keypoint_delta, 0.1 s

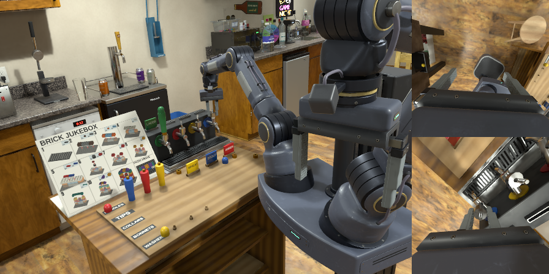R -9 513 1559, 0 100 0, -100 0 -7, 29. L 167 245 397, 0 100 0, -73 0 69, 110. Base. Camera 674, -3 38 93, 100 8 0

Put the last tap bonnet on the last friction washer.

R500502500489500499511500500 L500500500 B500500500
